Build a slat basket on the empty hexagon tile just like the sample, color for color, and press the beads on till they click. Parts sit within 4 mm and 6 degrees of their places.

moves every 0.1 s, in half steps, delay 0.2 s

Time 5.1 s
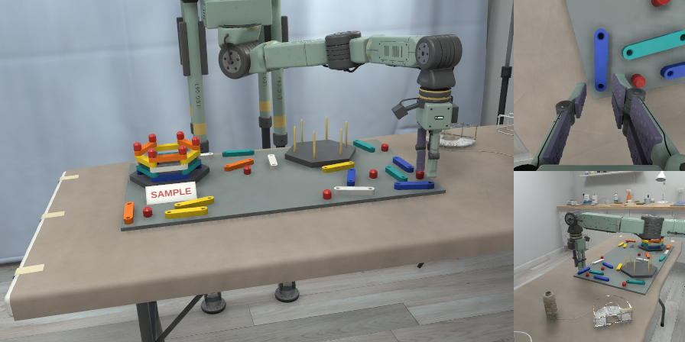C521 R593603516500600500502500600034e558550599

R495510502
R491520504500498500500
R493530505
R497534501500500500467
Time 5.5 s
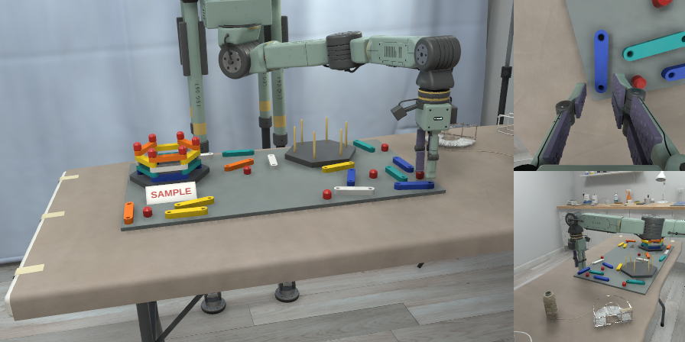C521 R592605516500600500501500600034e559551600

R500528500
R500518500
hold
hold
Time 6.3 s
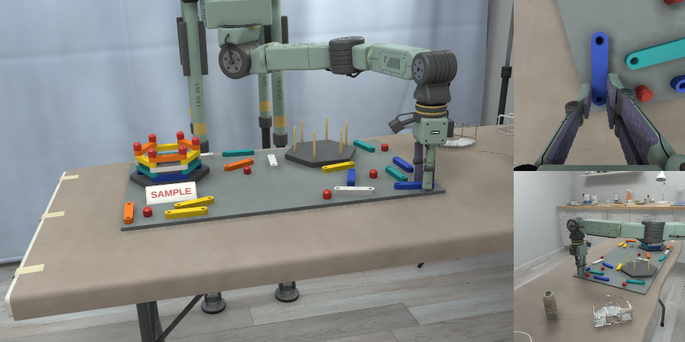C521 R592611517500600500501500600017e560554601

R492464507500498500500
R476452524500496500500
R459448544500494500500
R446448559502492501500
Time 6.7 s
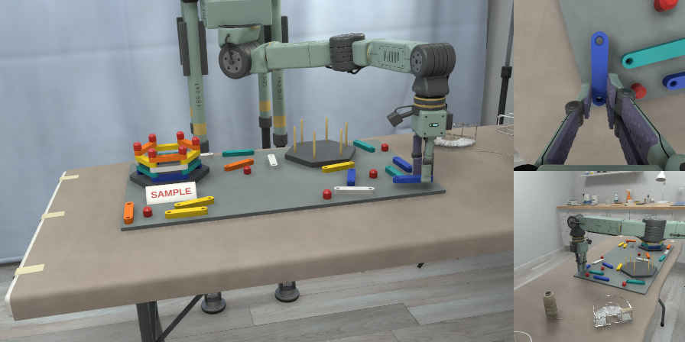C521 R589605519501600500500500600017e562551605

R434450569501490503500
R430454572501490503500
R429454573501490503500
R430456572503490504500
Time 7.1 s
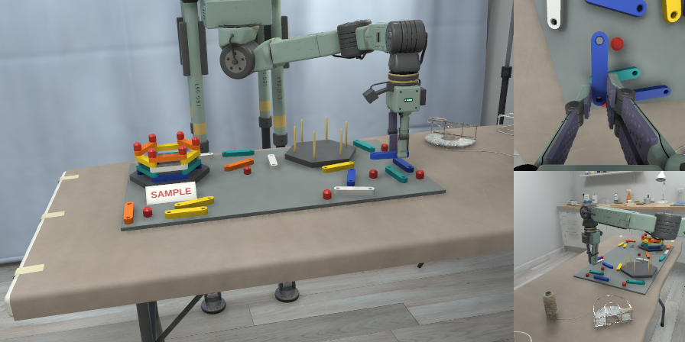C521 R576594533501600499493501600017e570544623

R429460573503490504500
R427472577503490504500
R426488576501490503500
R435500567502492501500
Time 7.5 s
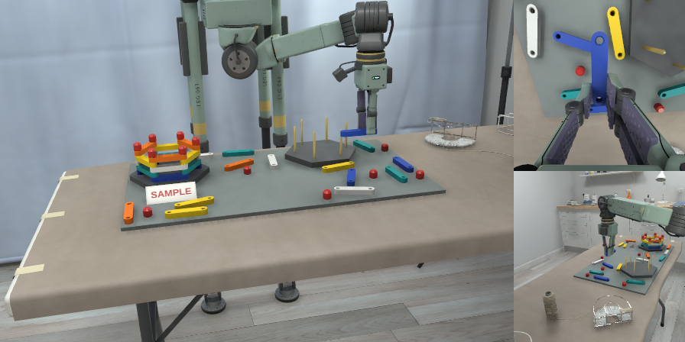C521 R561586549501600499486501599017e573538638

R444504558504494502500
R462504537503496504500
R481504519501496503500
R492502507
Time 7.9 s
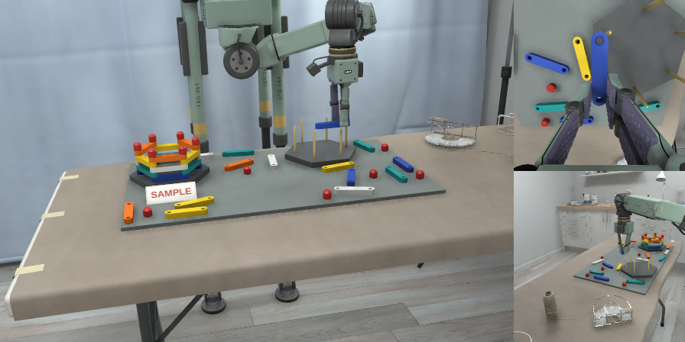C521 R549586561501600500481500598017e573537647

R496500503
hold
hold
hold
R500510500
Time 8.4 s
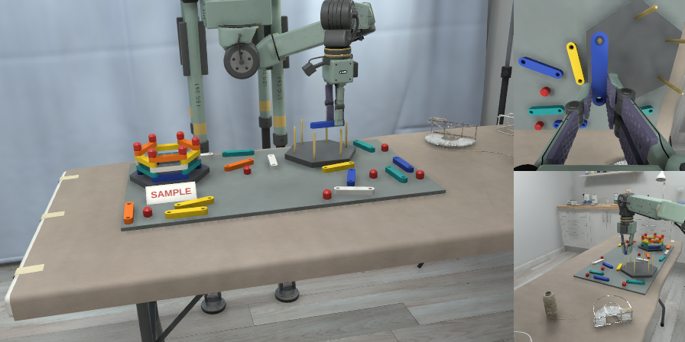C521 R548586562500600500480500598017e573537648

R501520503
R501526503
R500530500
R500544500
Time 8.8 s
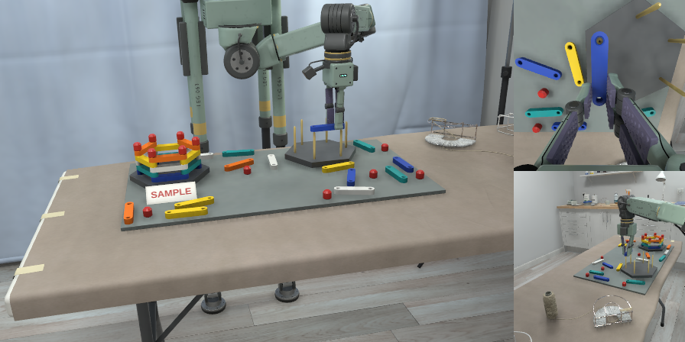C521 R548590562500600500480500598017e574539648

R500558500
R500560500
R500556500
R500540500
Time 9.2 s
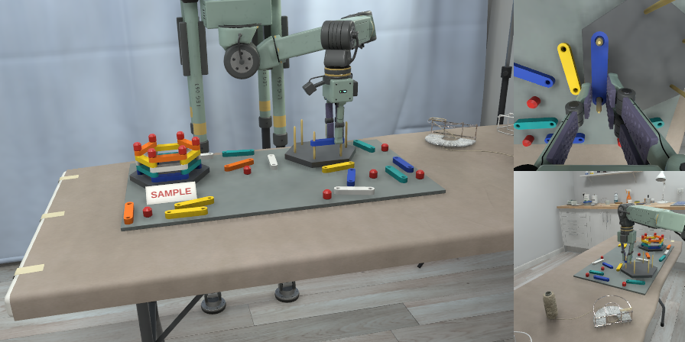C521 R548601562500600500480500598017e575544648

R500520500500500500516
R500508500
hold
hold
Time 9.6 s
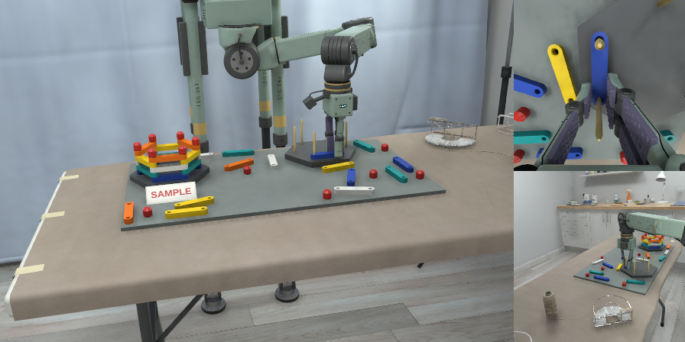C521 R548607562500600500480500598021e576547648

hold
hold
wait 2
R500482500
R500462500
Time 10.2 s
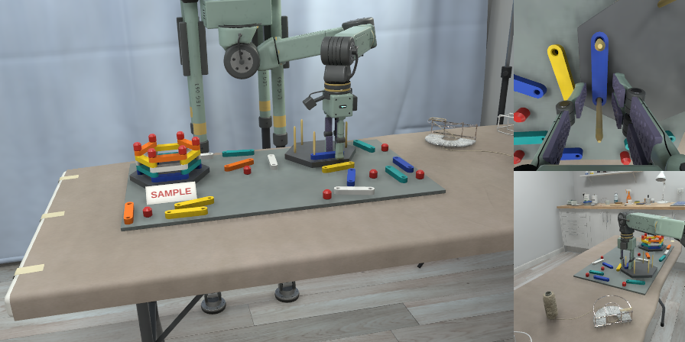C521 R548607562500600500480500598033e576547648

R502436501
R501418498500498500500
R502422492500492500500
R502440483500484500500
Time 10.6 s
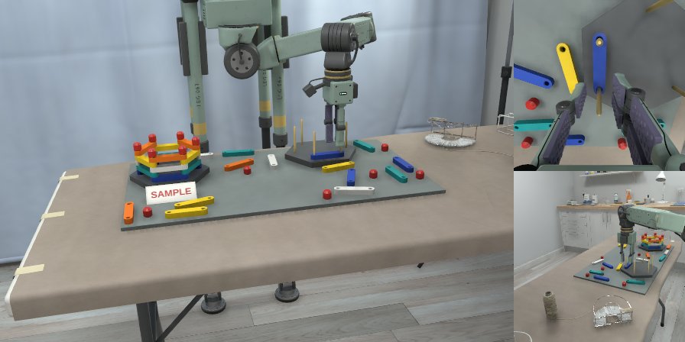C521 R549594562500600500480500598033e574541648

R504466471500474500500
R506486463500468500500
R508498459500464500500
R506502460500464500500
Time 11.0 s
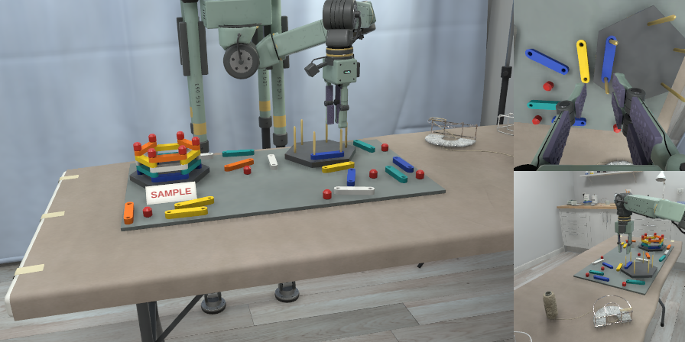C521 R549586556500600500463500593033e572535643

R506506463500464500500
R507512465500466500500
R505520469498464499500
R504524471498464499500
